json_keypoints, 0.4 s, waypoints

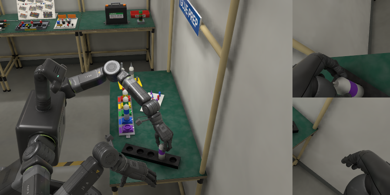R 450 -369 1022, 0 0 -100, 100 9 0, 96, tips 15 -12 123, 21 106 124, 4 106 125, -13 107 122, -28 104 102. L 602 -47 851, 0 0 -100, -58 81 0, 30, tips 15 -22 125, 24 -66 126, 6 -68 125, -10 -40 66, -21 -39 59. Base. Camera 418 -1005 1898, 8 80 -60, 99 -11 0
{"right": {"points": [450.3, -368.6, 1142.1, 392.7, -374.1, 1022.1, 508.2, -363.4, 1022.2], "thumb": [15.0, -12.0, 123.1], "index": [21.1, 105.6, 124.2], "middle": [3.9, 106.3, 125.3], "ring": [-12.5, 106.7, 121.6], "little": [-28.1, 104.4, 102.2]}, "left": {"points": [602.5, -46.8, 971.2, 587.9, -26.4, 851.2, 616.8, -66.6, 851.1], "thumb": [14.8, -22.4, 124.6], "index": [23.6, -65.8, 125.8], "middle": [6.4, -68.1, 125.4], "ring": [-9.7, -40.0, 65.9], "little": [-21.2, -39.0, 59.4]}, "base": [0.0, 0.0, 0.000]}

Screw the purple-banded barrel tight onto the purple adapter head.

{"right": {"points": [450.6, -368.1, 1142.0, 392.8, -373.4, 1022.0, 508.5, -364.2, 1022.0]}, "left": {"points": [602.1, -46.1, 981.6, 593.3, -33.0, 861.5, 611.8, -59.5, 861.6], "thumb": [16.8, -40.0, 120.4], "index": [22.6, -59.5, 123.7], "middle": [5.5, -59.4, 122.3], "ring": [-9.7, -40.3, 61.8], "little": [-20.2, -39.0, 56.0]}, "base": [-0.1, 0.5, 0.000]}
